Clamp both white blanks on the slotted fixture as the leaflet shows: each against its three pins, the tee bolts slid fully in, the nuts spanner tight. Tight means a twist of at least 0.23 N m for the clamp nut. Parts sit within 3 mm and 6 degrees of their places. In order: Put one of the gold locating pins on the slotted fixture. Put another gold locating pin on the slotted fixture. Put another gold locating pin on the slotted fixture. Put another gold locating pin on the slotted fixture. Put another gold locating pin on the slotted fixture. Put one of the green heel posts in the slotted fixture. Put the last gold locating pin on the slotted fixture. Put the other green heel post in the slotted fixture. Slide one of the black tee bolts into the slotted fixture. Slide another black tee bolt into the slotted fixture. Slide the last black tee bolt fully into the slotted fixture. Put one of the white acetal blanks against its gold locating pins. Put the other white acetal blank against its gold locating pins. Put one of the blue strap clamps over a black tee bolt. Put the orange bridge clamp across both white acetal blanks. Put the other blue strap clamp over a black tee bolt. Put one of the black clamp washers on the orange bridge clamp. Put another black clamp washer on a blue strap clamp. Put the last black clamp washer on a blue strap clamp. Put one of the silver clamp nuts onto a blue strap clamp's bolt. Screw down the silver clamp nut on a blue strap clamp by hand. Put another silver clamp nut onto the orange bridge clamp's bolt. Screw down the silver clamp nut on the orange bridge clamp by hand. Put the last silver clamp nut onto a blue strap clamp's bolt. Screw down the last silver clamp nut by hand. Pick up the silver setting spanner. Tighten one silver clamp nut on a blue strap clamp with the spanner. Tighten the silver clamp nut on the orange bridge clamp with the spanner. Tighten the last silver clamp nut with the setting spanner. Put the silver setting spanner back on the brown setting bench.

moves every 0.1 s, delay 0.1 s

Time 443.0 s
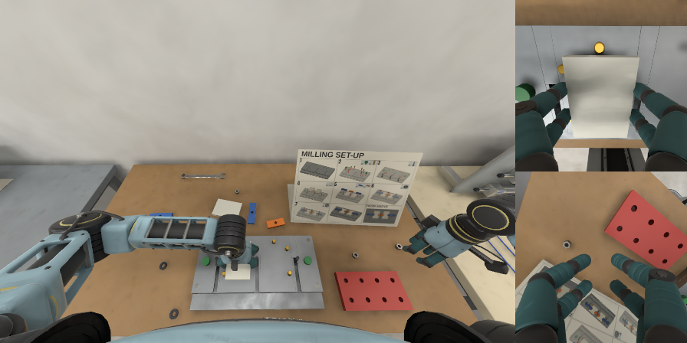C550 R613626286500600500418500443022t519481631i519519631m481519631r481481631e623559211 L486648285500600500600500500070t519542631i519456631m481456631r481542631e410591282 E500550

L499513499500500500500
L499513499
L499509500
L497505500
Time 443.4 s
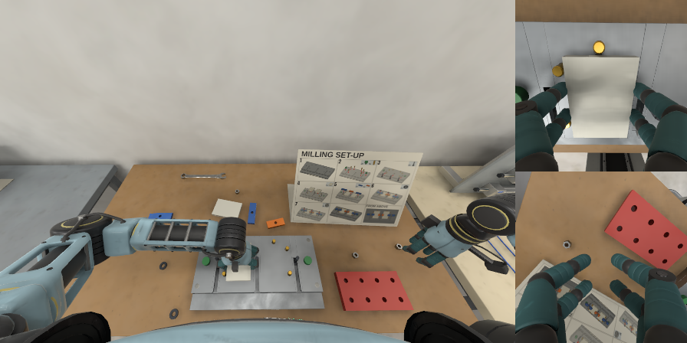C550 R613626286500600500418500443022t519481631i519519631m481519631r481481631e623559211 L486651285500600500600500501070t519542631i519456631m481456631r481542631e410592281 E500550

L496502502
hold
hold
hold
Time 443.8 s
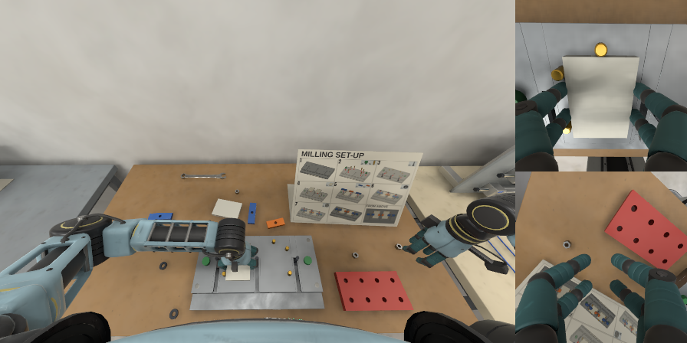C550 R613626286500600500418500443022t519481631i519519631m481519631r481481631e623559211 L485653286500600500600500500070t519542631i519456631m481456631r481542631e409592281 E500550

hold
Lt500495500i500509500m500508500r500492500
Lt500501500i500501500m500501500r500501500
Lt500502500i500498500m500498500r500502500
Lt500504500i500496500m500496500r500504500
Lt500509500i500491500m500490500r500509500
hold
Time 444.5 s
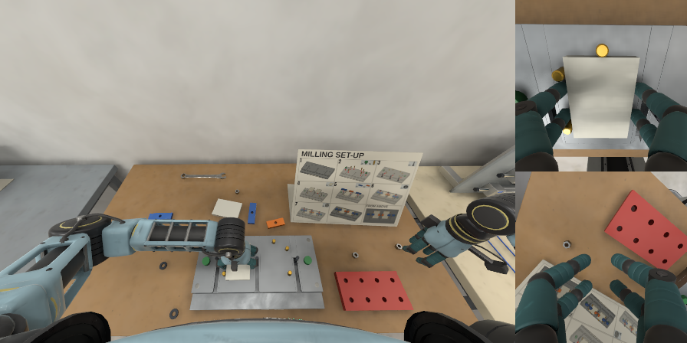C550 R613626286500600500418500443022t519481631i519519631m481519631r481481631e623559212 L485653286500600500600500500075t519545631i519454631m481454631r481545631e409592281 E500550

Lt500505500i500495500m500496500r500506500
Lr500502500
L499494499
L499484499
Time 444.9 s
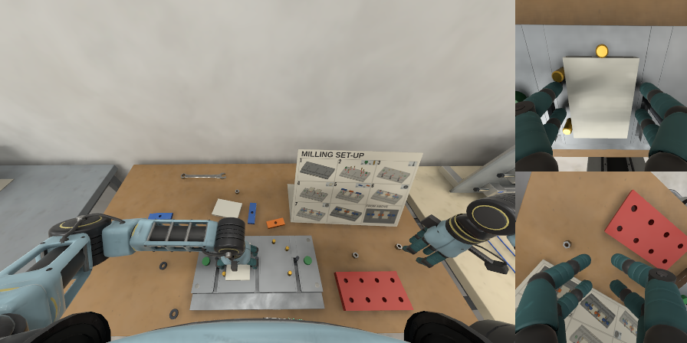C550 R613626286500600500418500443022t519481631i519519631m481519631r481481631e623559211 L485653286500600500600500500089t519553631i519447631m481447631r481553631e409592281 E500550

L493474501500496500500
L483467504500488500500
L467468511500478500500
L450474520500469500500
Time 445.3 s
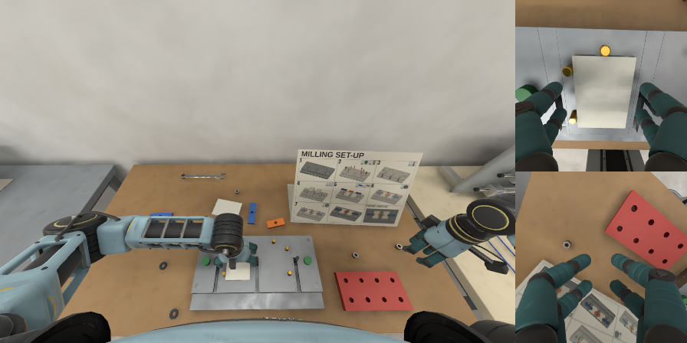C550 R613626286500600500418500443022t519481631i519519631m481519631r481481631e623559211 L484648286500600500600500502089t519553631i519447631m481448631r481553631e407589281 E500550

L439482532500463500500
L435489545500460500500
L444495558500458501500
L460499570500458501500
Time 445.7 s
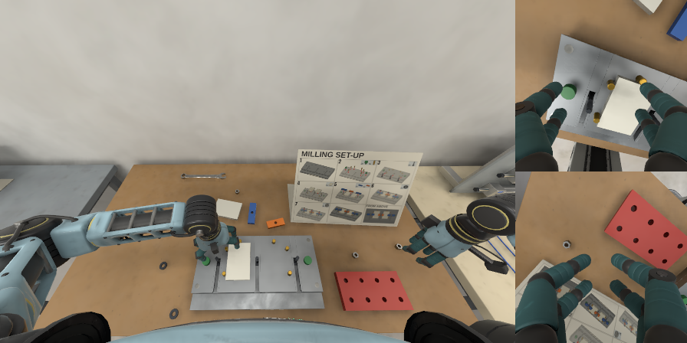C550 R613626286500600500418500443022t519481631i519519631m481519631r481481631e623559212 L468640295501600500592499539089t519553631i519447631m481448631r481553631e394582275 E500550

L482504577500457500500
L504509579500458500500
L519515573501459500500
L528521563501463500500
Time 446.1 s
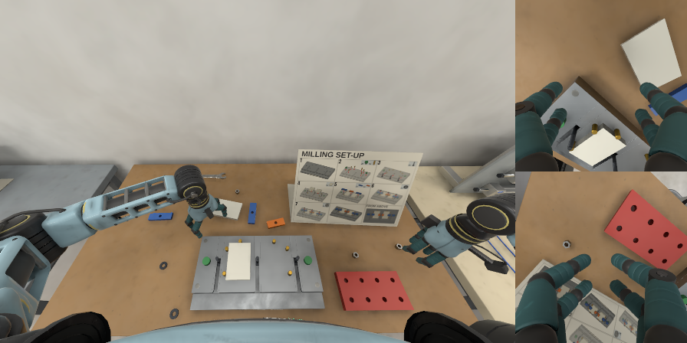C550 R613626286500600500418500443022t519481631i519519631m481519631r481481631e623559212 L459641318501600499566500575089t519553631i519447631m481448631r481553631e395581277 E500550

L528526548502467500500
L522530532502473500500
L514530518502480500500
L508525508
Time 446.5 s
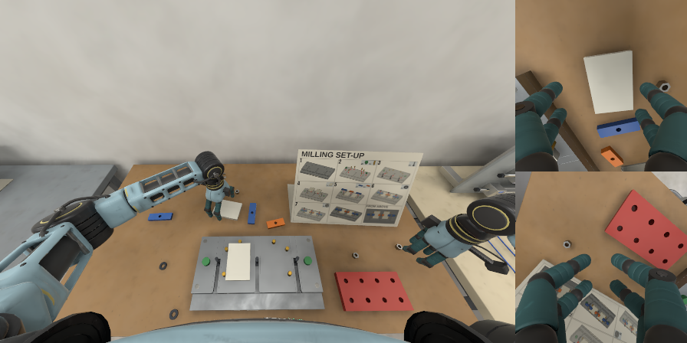C550 R613626286500600500418500443022t519481631i519519631m481519631r481481631e623559211 L467648335501600499533501594089t519553631i519447631m481448631r481553631e409586285 E500550

L503517503
hold
L500504499
hold
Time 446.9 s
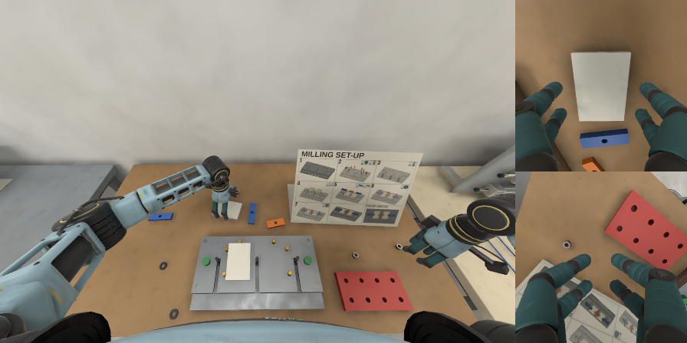C550 R613626286500600500418500443022t519481631i519519631m481519631r481481631e623559211 L469655337501600500524500597089t519553631i519447631m481448631r481553631e413588286 E500550

L500500499500500500500
hold
hold
hold
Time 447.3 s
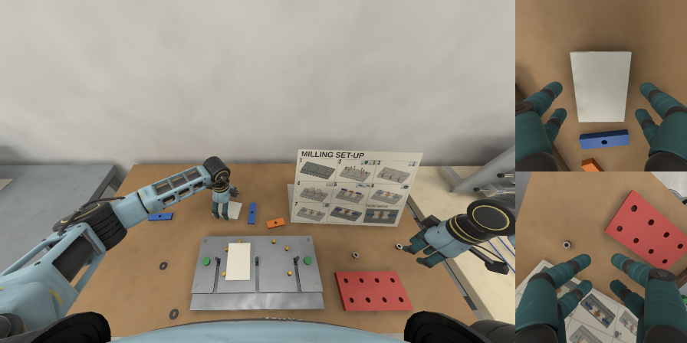C550 R613626286500600500418500443022t519481631i519519631m481519631r481481631e623559211 L469655337501600500523500597089t519553631i519447631m481448631r481553631e413589286 E500550

L498507499
L498515499500499500500
L498520499
L499520499
hold
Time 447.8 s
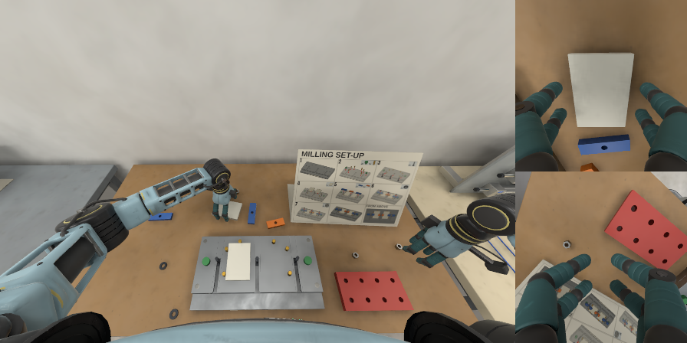C550 R613626286500600500418500443022t519481631i519519631m481519631r481481631e623559211 L469659338500600500523500597089t519553631i519447631m481448631r481553631e414589286 E500550

L499507499
hold
L499501499
hold
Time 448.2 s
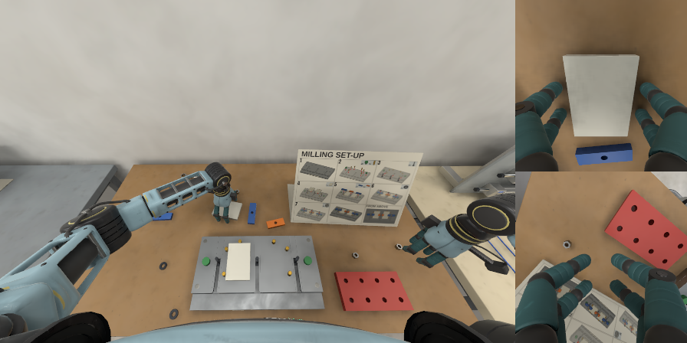C550 R613626286500600500418500443022t519481631i519519631m481519631r481481631e623559211 L469662337500600500523500597089t519553631i519447631m481448631r481553631e415591285 E500550

hold
Lt500494500i500506500m500505500r500495500
Lt500488500i500512500m500511500r500489500
Lt500488500m500511500r500489500
Lt500499500i500504500m500504500r500495500
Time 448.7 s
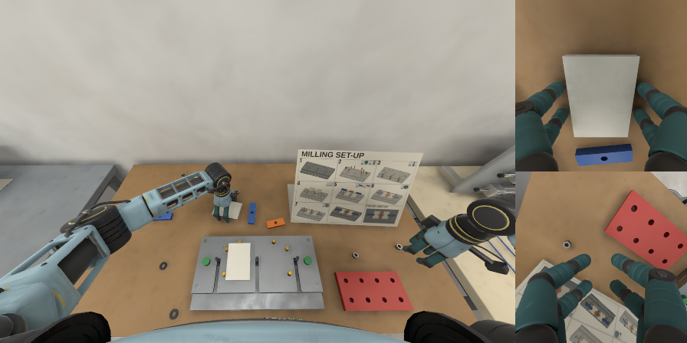C550 R613626286500600500418500443022t519481631i519519631m481519631r481481631e623559211 L469662338500600500523500597079t519547631i519452631m481452631r481548631e415591285 E500550

Lt500497500i500505500m500504500r500496500
Lt500493500i500511500m500510500r500491500
L499498499t500489500i500516500m500515500r500486500
L499494499
L499489499
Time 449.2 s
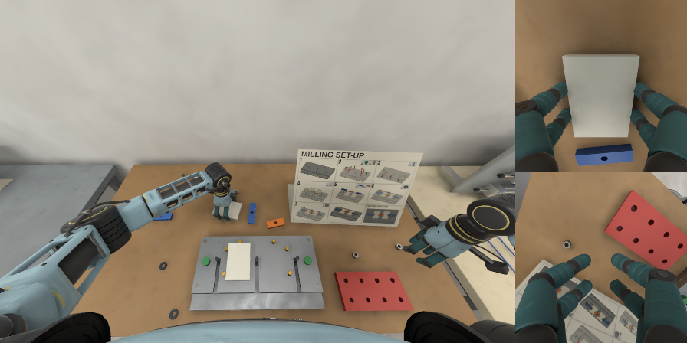C550 R613626286500600500418500443022t519481631i519519631m481519631r481481631e623559211 L469662337500600500523500597070t519543631i519456631m481457631r481543631e415591285 E500550

L500479498500505500500
L502470496500510500500
L506461492500517500500
L511456486500522500500
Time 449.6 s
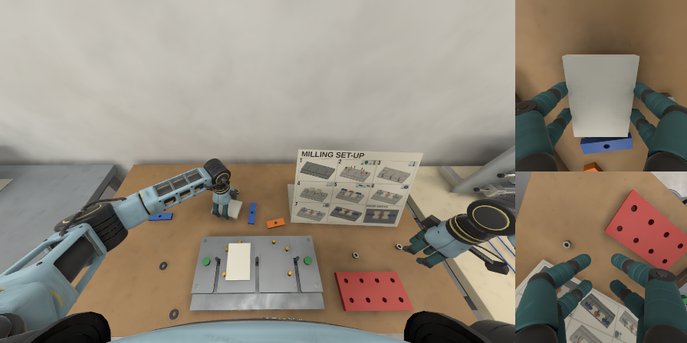C550 R613626286500600500418500443022t519481631i519519631m481519631r481481631e623559211 L469656337500600500528500596070t519543631i519457632m481457632r481543632e414589286 E500550

L520455475500526500500
L529457465500529500500
L537465456500532501500
L542473450499533501500
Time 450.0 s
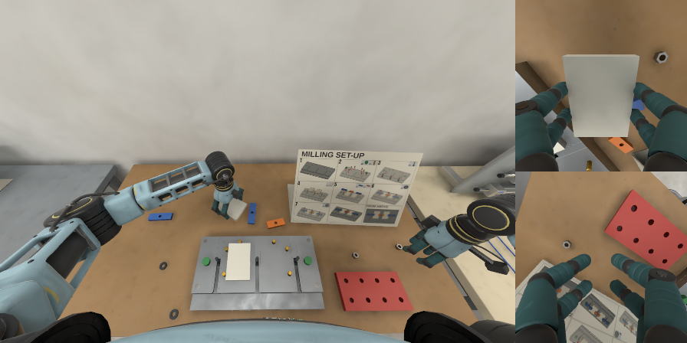C550 R613626286500600500418500443022t519481631i519519631m481519631r481481631e623559211 L476642330500600501553499585070t519543631i519457632m481457632r481543632e411585287 E500550

L545483446499534500500
L547489444499533500500
L548495443499533500500
L548497443499533500500
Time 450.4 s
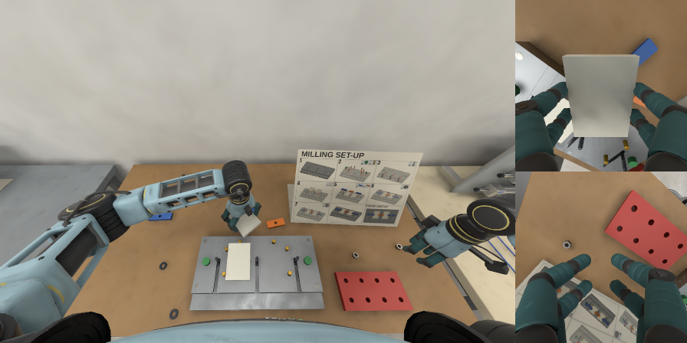C550 R613626286500600500418500443022t519481631i519519631m481519631r481481631e623559211 L490637314500600501579500561070t519543631i519457632m481457632r481543632e416585290 E500550

L547499444499533500500
L546501445500533499500
L543505449500531499500
L538510455500528499500
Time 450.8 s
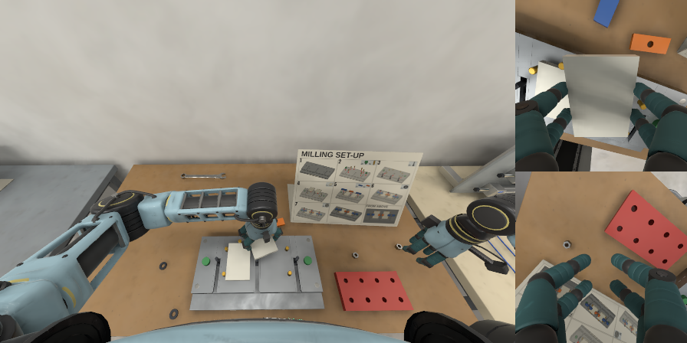C550 R613626286500600500418500443022t519481631i519519631m481519631r481481631e623559211 L505637297500600501596500529070t519543631i519457632m481457632r481543632e427587292 E500550

L529516465500524500500
L520522475500519500500
L511523485500513499500
L504521492
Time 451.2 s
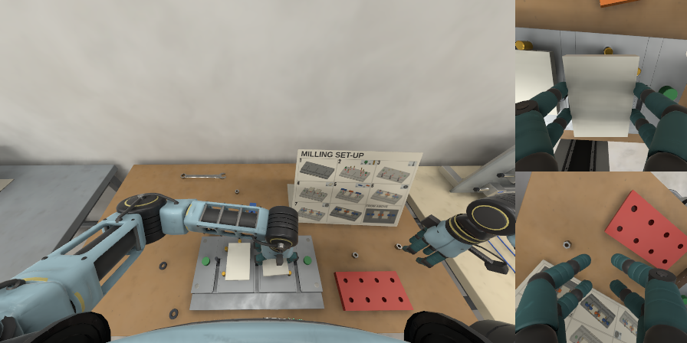C550 R613626286500600500418500443022t519481631i519519631m481519631r481481631e623559211 L513641287499600501600501506070t519543631i519457632m481457632r481543632e437589293 E500550

L500514497
hold
hold
L499500499500500500500
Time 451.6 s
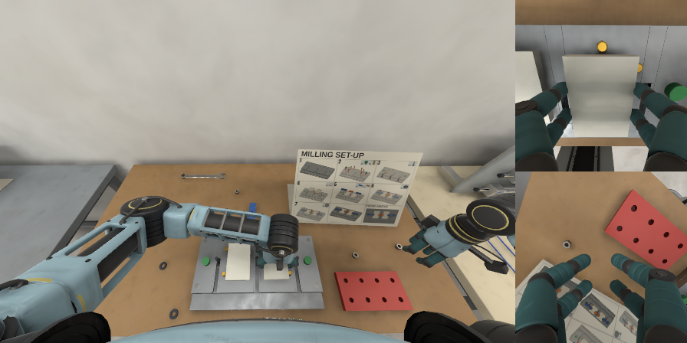C550 R613626286500600500418500443022t519481631i519519631m481519631r481481631e623559211 L515647285500600500600500500070t519543631i519457632m481457632r481543632e438590292 E500550

hold
hold
L499501499
L499502499
L499504499
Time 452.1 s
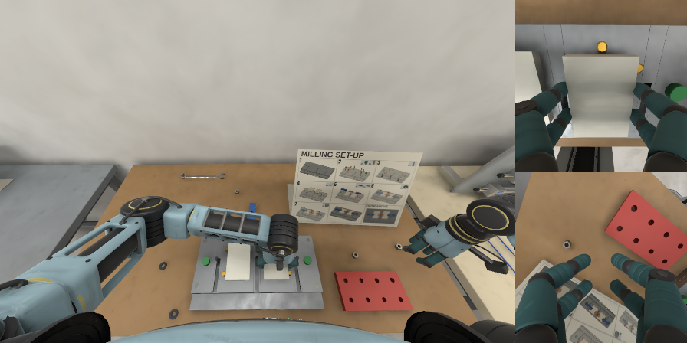C550 R613626286500600500418500443022t519481631i519519631m481519631r481481631e623559211 L515647285500600500600500500070t519543631i519457632m481457632r481543632e438591292 E500550

L499506499
L499510499
L499513499
L499512499
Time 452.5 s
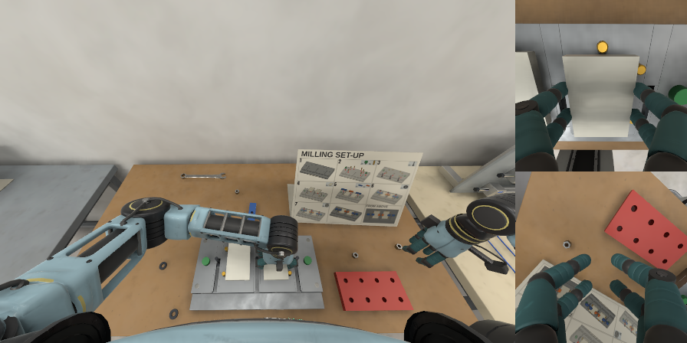C550 R613626286500600500418500443022t519481631i519519631m481519631r481481631e623559211 L515650285500600500600500500070t519543631i519457632m481457632r481543632e438591291 E500550

L499509499
L500505501
L502502502
hold
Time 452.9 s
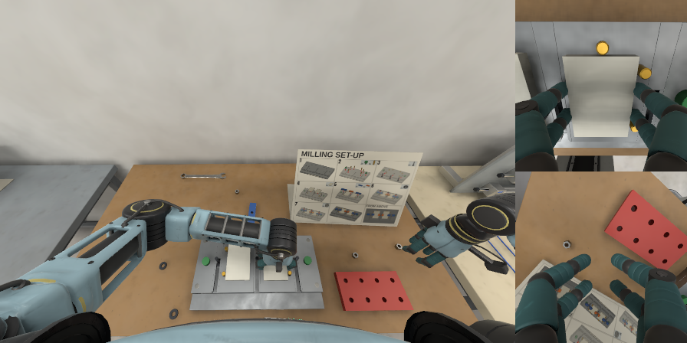C550 R613626286500600500418500443022t519481631i519519631m481519631r481481631e623559211 L515653285500600500600500500070t519543631i519457632m481457632r481543632e438592291 E500550

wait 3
Lt500496500i500508500m500507500r500494500
Lt500501500i500501500m500501500r500501500
Lt500502500i500498500m500498500r500502500
Lt500504500i500496500m500496500r500504500
Lt500507500i500494500m500494500r500506500
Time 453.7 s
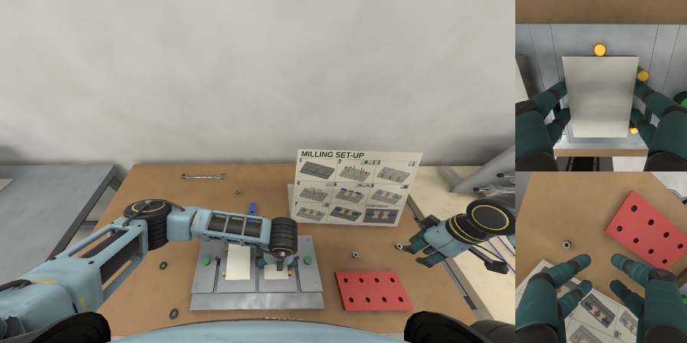C550 R613626286500600500418500443022t519481631i519519631m481519631r481481631e623559212 L515653286500600500600500500073t519544631i519455632m481455632r481544632e439592291 E500550

Li500494500m500494500
Li500497500m500497500
hold
L499496499
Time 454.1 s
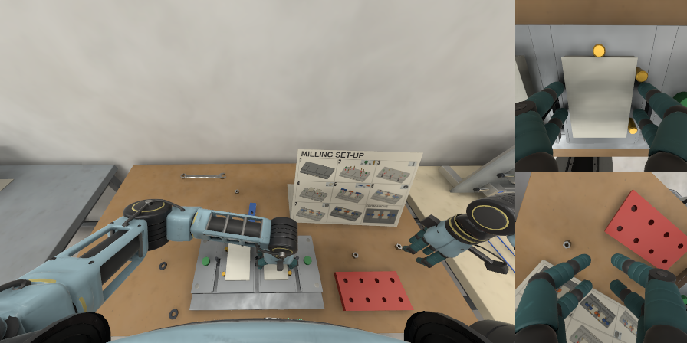C550 R613626286500600500418500443022t519481631i519519631m481519631r481481631e623559211 L515653286500600500600500500085t519550631i519449632m481449632r481550632e439592291 E500550

L499490499
L499480499
L499470499
L499464499
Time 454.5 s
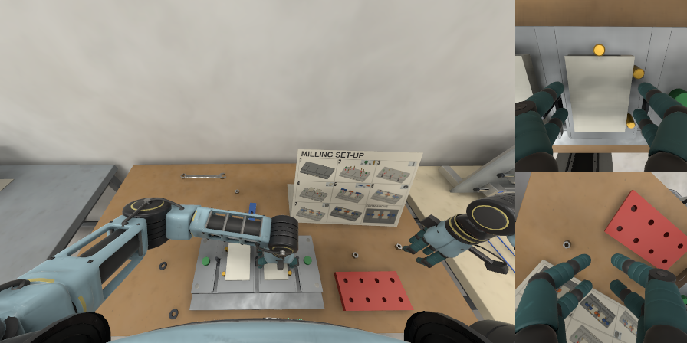C550 R613626286500600500418500443022t519481631i519519631m481519631r481481631e623559211 L515651286500600500600500500085t519551631i519449632m481449632r481550632e439591291 E500550

L499462499
L499466499
L499473499
L499482499
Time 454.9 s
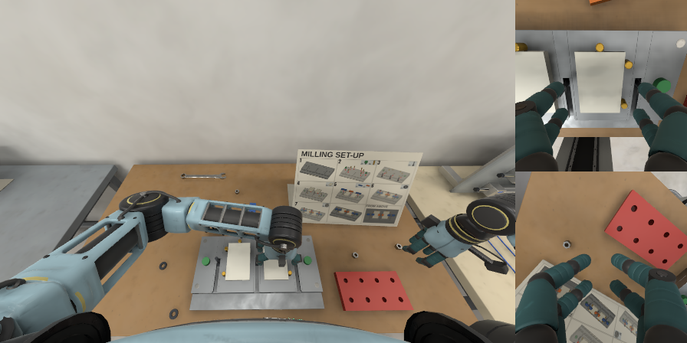C550 R613626286500600500418500443022t519481631i519519631m481519631r481481631e623559211 L515638286500600501600500500085t519551631i519449632m481449632r481550632e439588294 E500550

L499490499
hold
hold
hold
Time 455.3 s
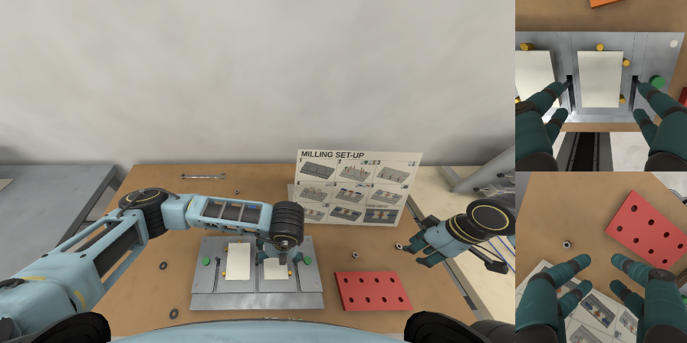C550 R613626286500600500418500443022t519481631i519519631m481519631r481481631e623559211 L515635286500600500600500500085t519551631i519449632m481449632r481550632e439586295 E500550

hold
L496500507500501500500t500489500i500510500m500510500r500490500
L491500516
L485500531t500489499i500510499m500510499r500490499
L479499544500501500500t500489499i500510499m500510499r500490499
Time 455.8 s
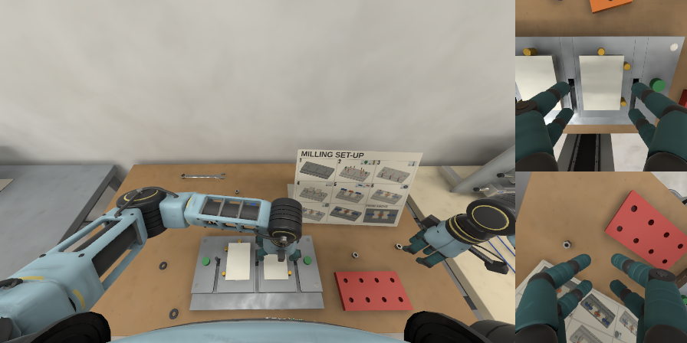C550 R613626286500600500418500443022t519481631i519519631m481519631r481481631e623559212 L514635289500600500600500499068t519541631i519457632m481457632r481542632e438586295 E500550

L473499558500502500500t500488500i500511500m500511500r500489500
L468500570500503500500t500495500i500511500m500511500r500490500
L464505578500503500500t500496500i500505500m500505500r500495500
L463513580500503500500t500500501i500501500m500501500r500499500
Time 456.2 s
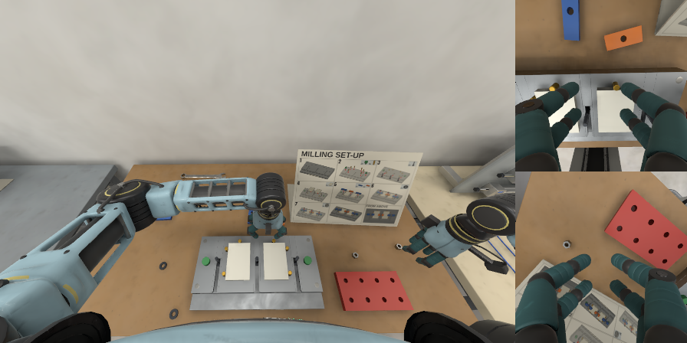C550 R613626286500600500418500443022t519481631i519519631m481519631r481481631e623559211 L506635307500600500600500497046t519531631i519468631m481468631r481531631e431582296 E500550

L466526572501503500500t500494499i500507498m500508498r500492498
L472538559501503500500t500499500i500501500m500501500r500499500
L480545540502503500500t500494499i500510498m500510498r500490498
L488545523t500501501i500500501m500499501r500501501
